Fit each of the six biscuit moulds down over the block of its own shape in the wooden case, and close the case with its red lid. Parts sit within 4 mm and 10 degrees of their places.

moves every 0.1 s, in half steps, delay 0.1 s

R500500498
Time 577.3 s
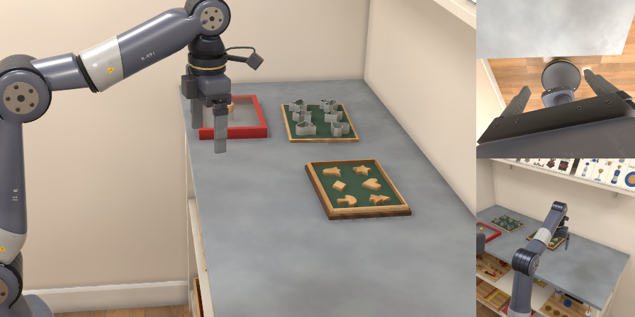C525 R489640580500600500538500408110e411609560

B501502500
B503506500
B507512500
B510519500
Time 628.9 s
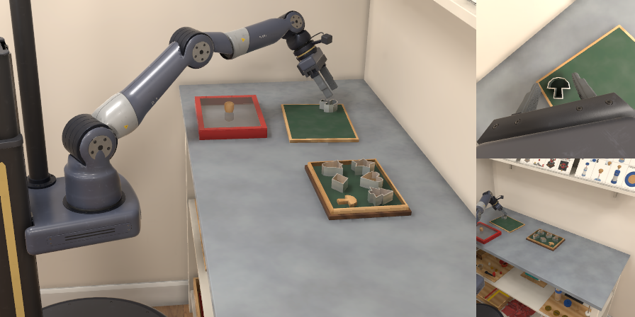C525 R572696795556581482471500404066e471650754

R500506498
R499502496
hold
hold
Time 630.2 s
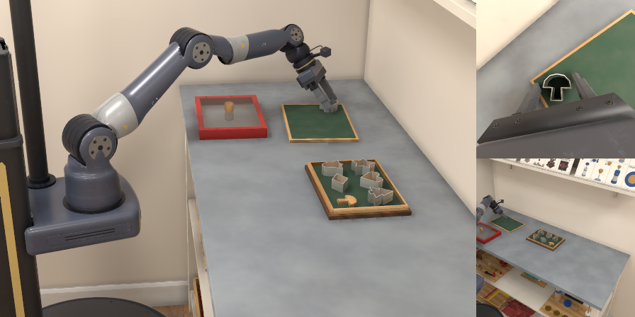C525 R572705794556581483470500405066e471650754

hold
R498498498500500500480
R500498498
hold
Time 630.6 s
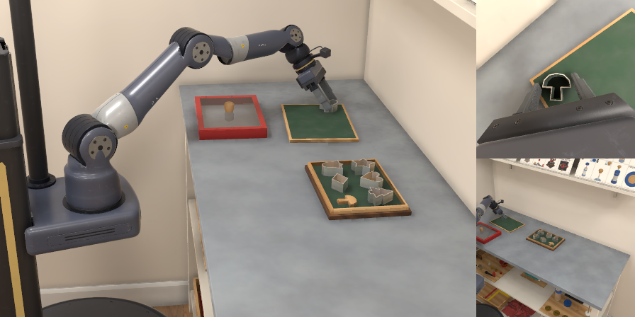C525 R572705795557581483470500405054e471650754

R500500498
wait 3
R498500498502500500490
hold
R500500498500500500500
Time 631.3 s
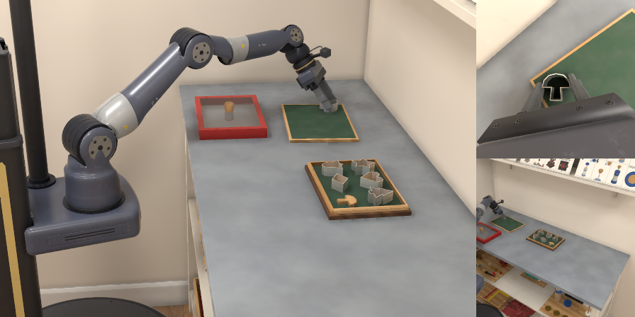C525 R572705795557581483470501405052e471650754

R500500498
hold
hold
R500484498
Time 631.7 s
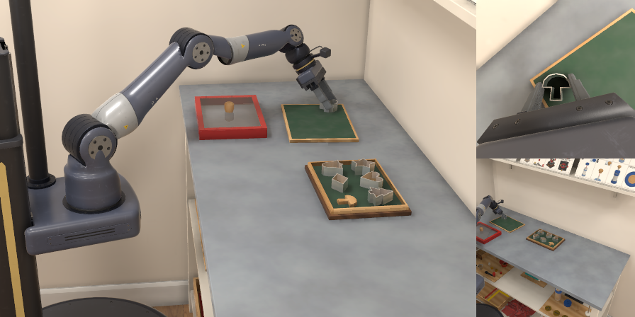C525 R572705795557581483470500405052e471650754

R499464494
R497438470502498500500
R496428442500494500500
R494442406500488500500
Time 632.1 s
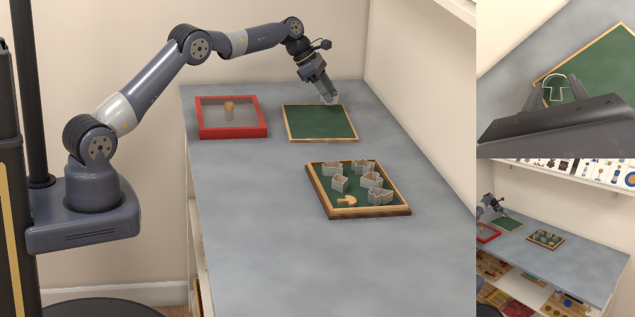C525 R572696791557581484471501404052e470647752

R492470382500486500500
R493486371500484500500
R492494368500484500500
R492498366500482502500
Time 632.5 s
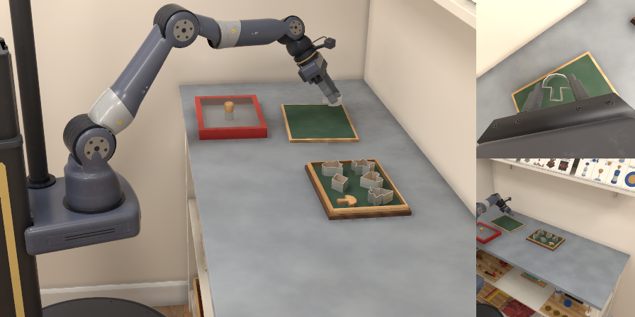C525 R572690765559580490482501402052e463630736

R492498369500480502500
R492498368500480500500
R490498370500480500500
R490500370498480500500
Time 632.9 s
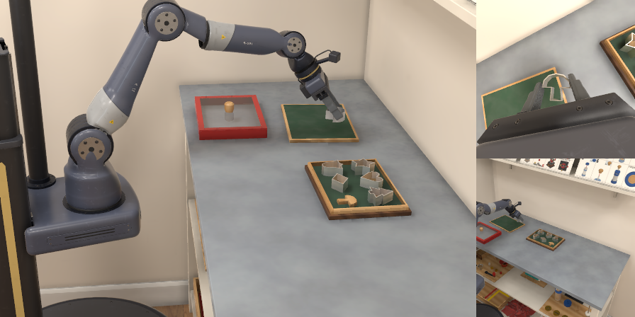C525 R571690736559581499497501400052e457621720

R492500369498478500500
R494498367500478500500
R494498369500480500500
R492500369498480500500
